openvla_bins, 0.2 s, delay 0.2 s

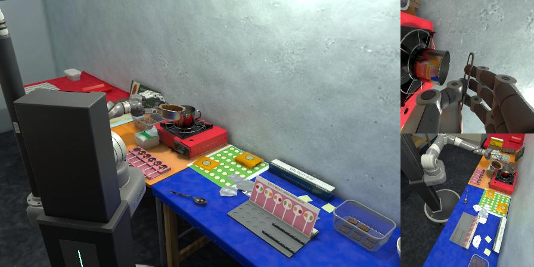R -209 -171 1757, 82 -25 52, -6 -94 -35, 0, tips 0 -9 175, 30 3 177, 0 9 179, -30 -4 174. Base. Camera 917, -1 -89 -46

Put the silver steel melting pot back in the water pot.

138 113 151 133 133 122 0 128 128 128 128 128 128 128 128 128 128 128 128 128 128 128
